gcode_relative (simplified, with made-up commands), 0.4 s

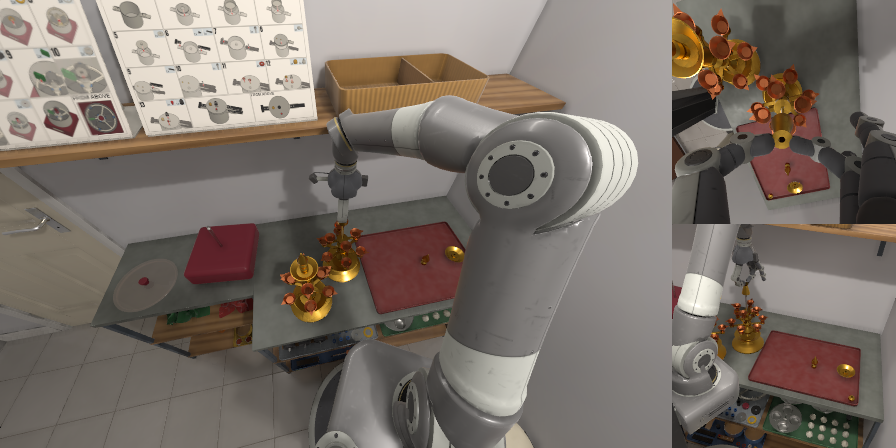R 506 310 357, 1 0 -100, 98 21 1, 17, tips 0 -24 159, 30 95 176, 0 17 161, -30 95 176. Base. Head 18 50. Camera 13 180 908, 61 19 -77, 30 -95 0

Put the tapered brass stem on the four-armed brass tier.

G91 G1 X0.3 Y0.0 Z-29.7 A0.0 B0.0 C0.0 S2.4
